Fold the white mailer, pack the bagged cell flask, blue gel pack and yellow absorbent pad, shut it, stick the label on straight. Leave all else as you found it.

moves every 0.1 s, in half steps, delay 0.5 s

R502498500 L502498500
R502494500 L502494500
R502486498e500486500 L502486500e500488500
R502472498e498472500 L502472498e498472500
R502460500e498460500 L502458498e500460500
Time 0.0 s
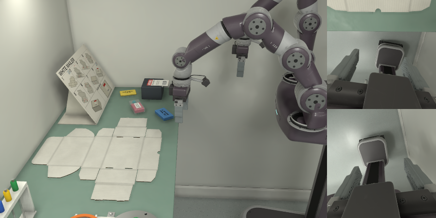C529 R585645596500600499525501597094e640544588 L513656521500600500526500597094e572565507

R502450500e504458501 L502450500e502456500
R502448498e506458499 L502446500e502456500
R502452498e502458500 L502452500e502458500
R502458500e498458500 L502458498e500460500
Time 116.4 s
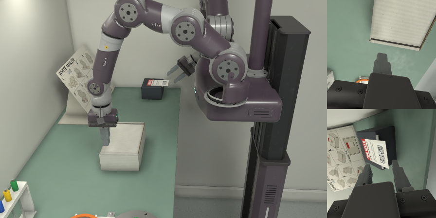C529 R506674649424565508565576495045e552568629 L444666490500600499600500493000e476547483

R502498498 L504498499
hold
hold
hold
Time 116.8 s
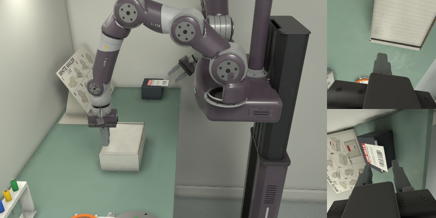C529 R507674651424564509564577493045e552569629 L444666490500600500600500494000e476547483

R484512497
R468524497
R466524498500502500500
R473514502500502500485
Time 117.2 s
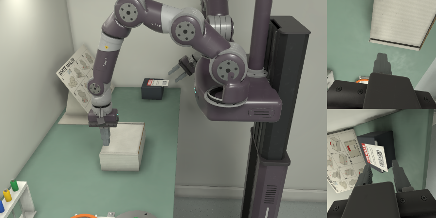C529 R507674652424564508564577492045e552569629 L444666490500600499600500493000e476547483

R480506501
R486500500
hold
hold
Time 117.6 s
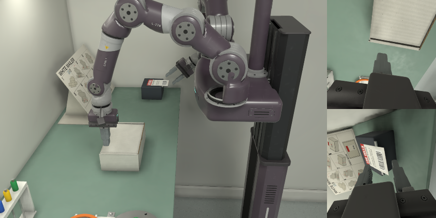C529 R504677651424564508564577493045e549572630 L444666490500600499600500494000e476547483

hold
R502496498502500500470
R502496498
hold
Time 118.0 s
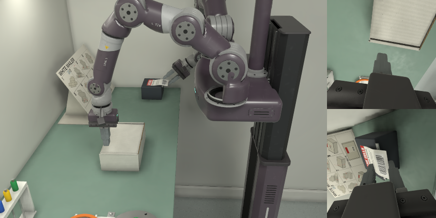C529 R499679652424565509564576492030e546574630 L444666490500600499600500493000e476547483

hold
hold
hold
hold
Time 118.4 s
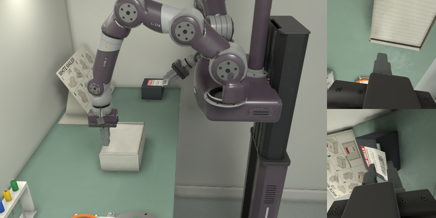C529 R499679652424564509564576492010e545574630 L444666490500600499600500494000e476547483

R505504497 L502498498
R505500497
R502492498
R498480498
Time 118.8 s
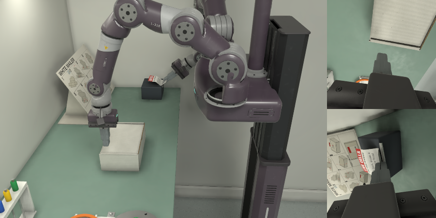C529 R498678652423563509563578493000e545574630 L444666490500600500600500494000e476547483

R496462497
R495444495
R497422495
R499404492
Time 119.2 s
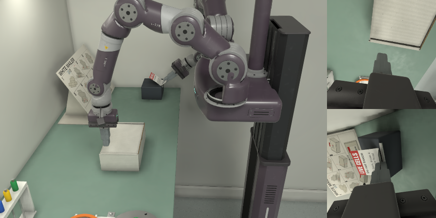C529 R498678652423563509563577493000e545574630 L444666490500600499600500493000e476547483

R491414468e494426452
R479434440498498500500
R469464414
R465488401498498498500
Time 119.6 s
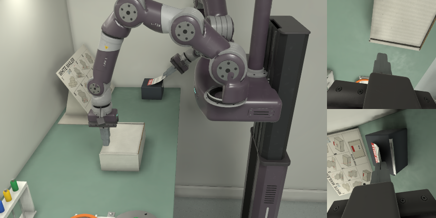C529 R497669652424565509564576492000e544566628 L444666490500600499600500493000e476547483

R466500397
R466500397
R466500395500498500500
R466500395500496498500
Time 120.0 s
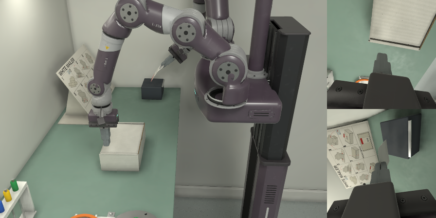C529 R494653644425565509565576492000e543550619 L444666490500600499600500493000e476548483

R464500395
R464500395498498498500e457496430
R466500397
R466498395498498500500
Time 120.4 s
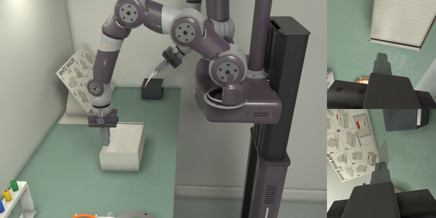C529 R486653623426566509566575492000e535546609 L444666490500600499600500493000e476548483

R466498395498498500500e446498422 Le502500500
R466500397498498498500e447498416
R464500397498498498500e459498406
R466500397e471498404
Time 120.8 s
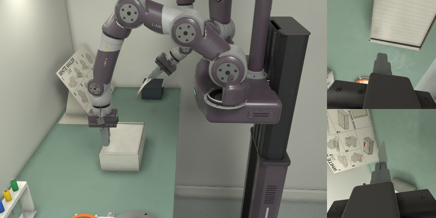C529 R479654601428569508568573493000e526544595 L444666490500600499600500493000e477548483

R466500395498498498500e483500408
R464498397e490498413
R466498397498498498500e495500420
R466498397498498498500e496504426
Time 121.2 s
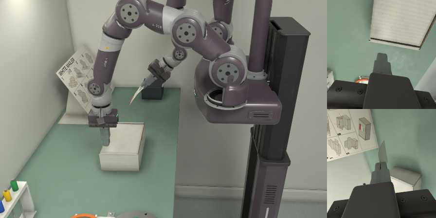C529 R472654579429570508570571494000e515544577 L444666490500600499600500493000e477548483

R468500398498496498500e497506433
R468500398498496498500e496508437
R466498397498498498500e492506440 Le500500500
R469498406498498498500
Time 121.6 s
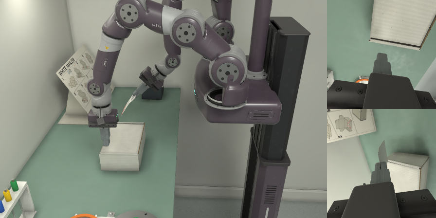C529 R464654558430571507571570494000e511543557 L444666489500600500600500493000e477548483

R481498440
R493498479
hold
R501498504498500500500
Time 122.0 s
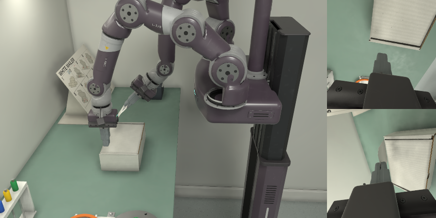C529 R457655536431572506572569495000e511544542 L444666489500600500600500493000e477548483

hold
hold
R503520507500498500500
R507540509
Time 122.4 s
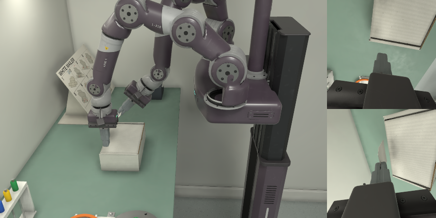C529 R454655525432573506573568495000e510545534 L444666489500600500600500493000e477548483

R519542505
R535534500 L503498507
R539534498 L504500537
R537536498 L505502570502500502500
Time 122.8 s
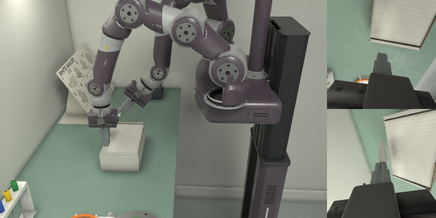C529 R454655525432573505573568495000e510545534 L444666489500600500600500493000e477548483

R531538499 L502502585
R526538500 L502502589499500504500
R518534499 L502502589
R514528498 L504504588502500502500
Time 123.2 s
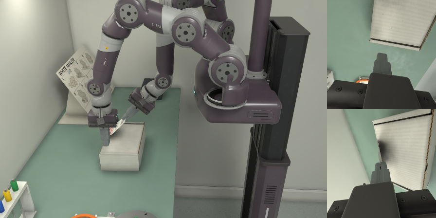C529 R458664526432573505573568495000e509552532 L444666491500600500600500494000e477548483

R508516499 L504502588
L505506580502500502500
L504528551
R502498500 L503548519
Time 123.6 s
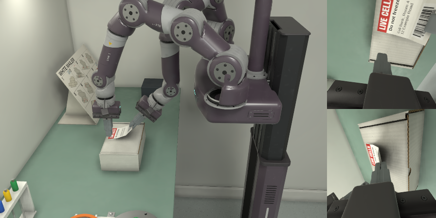C529 R464672526432573505573568495000e509559528 L444667509498600499600502493000e479550494

L502544500
L501532496
L500522498
R502498498500500500516 L502516500
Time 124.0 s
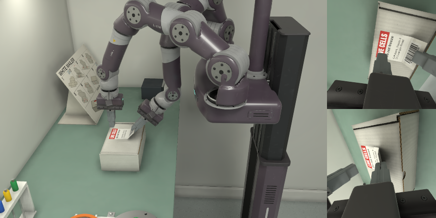C529 R465675526432573505573568495000e509563526 L445669526497600500600503493000e481554505

R504496499 L502510498
R506494499 L502504498
R506494501
R508496501499500496500
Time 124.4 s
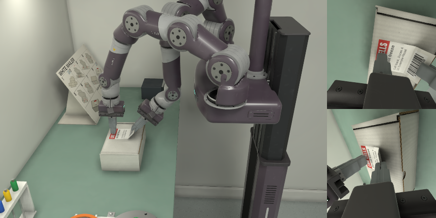C529 R465675526432573505573568495000e509563526 L445678527497600500600503493000e479562507

R515496505499500492500
R523494508499500492500
R527492523500500490500
R525490543500500488511
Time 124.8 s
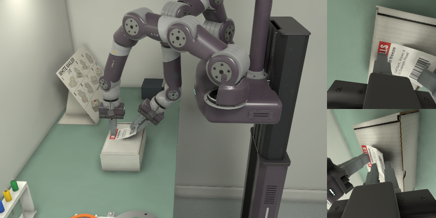C529 R466674526432573505573568495016e509562526 L445679527497600500600503493000e479563507

R517486572496498489500 L502490500
R509482593493498495517 L508478499500500500518
R507482605492498497500 L541480497
R509482605492498497511 L574494496
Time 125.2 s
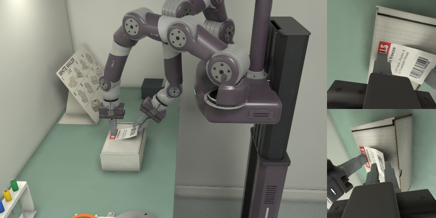C529 R468674527435576504576565495016e510560527 L445679527497600500600503493000e479563507

R510480603492496497500 L559506496
R508480603492496497511 L525512498
R504482602492498497500 L502516498
R503484596493500495500 L498514498
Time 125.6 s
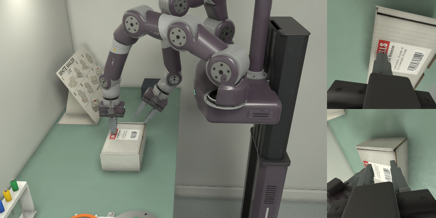C529 R472671543441581500581559494038e508554541 L446677527497600501600503493015e479562507

R504490561496500497500 L500508498
L502500498
L502490498
L507478497
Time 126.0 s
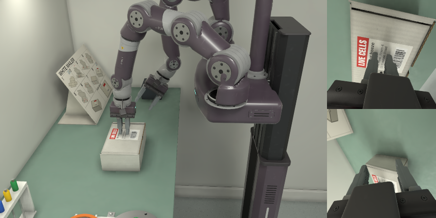C529 R473667565443582493582556492060e506550566 L455679526497600500600504493018e483558509

L533480497
L559492496
L549506496
L521514497
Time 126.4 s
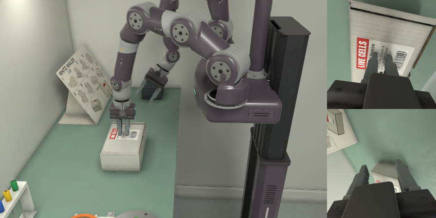C529 R474665576445583490583554491060e509547581 L455680526497600500600503493018e482560509

L503516496
L498514498
L500508498
hold
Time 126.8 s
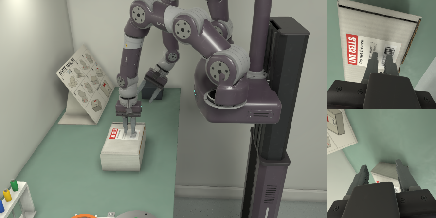C529 R473665576445583490583554491060e509547580 L463677526496600500600504493018e485555510

hold
hold
L500466486500500500503
L497432467500500500513
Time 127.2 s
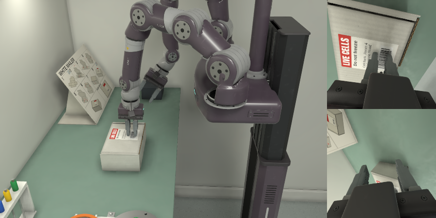C529 R473665576445583490583554491060e509547580 L463680526497600500600503493018e485557511

L494434436
L491458407498500498510
L489470395499500496500
R500498498 L487472394499500496509
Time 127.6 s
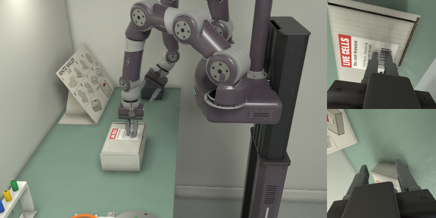C529 R473665576445583490583554491060e509547580 L464680525497600500600503493018e485557511

L487470394
L489470395498500498510
L489472395
L490474401498500498500
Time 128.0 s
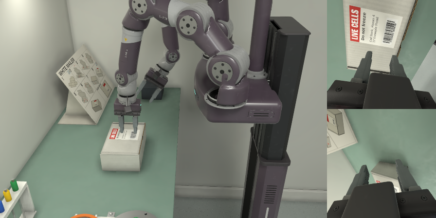C529 R473665576445583490583555491060e509547580 L462669514497600500600503493041e486546501

L494482436
L498492475
hold
hold
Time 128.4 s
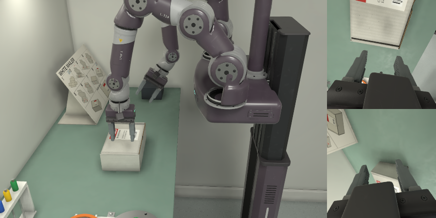C529 R473665576445583490583554491060e509547580 L458662489499600501600501493060e484540485

hold
hold
hold
hold
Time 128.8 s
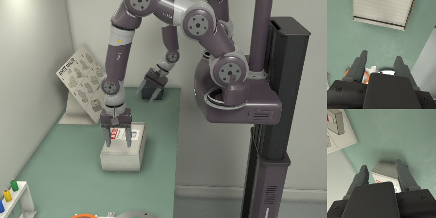C529 R473665575445583490583554491060e509547580 L457659478500600501600500493060e484538475

hold
hold
hold
hold
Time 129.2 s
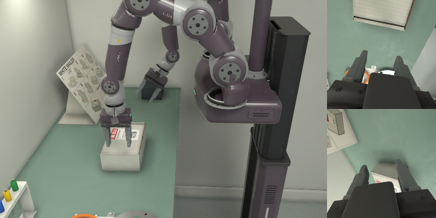C529 R473665576445583490583554491060e509547580 L457659478500600500600500493060e484538475

hold
hold
hold
hold
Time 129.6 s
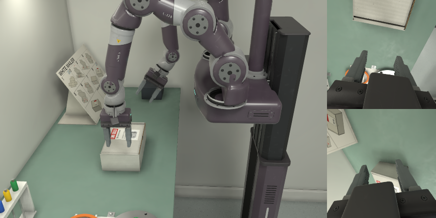C529 R473665576445583490583554491060e509547580 L457659478500600500600500493060e484538475

hold
hold
hold
hold
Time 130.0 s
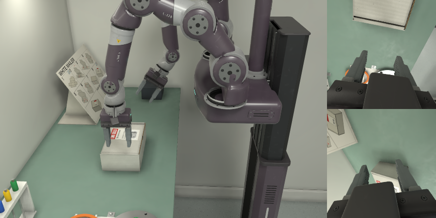C529 R473665576445583490583554491060e509547580 L457659478500600500600500493060e484538475

done
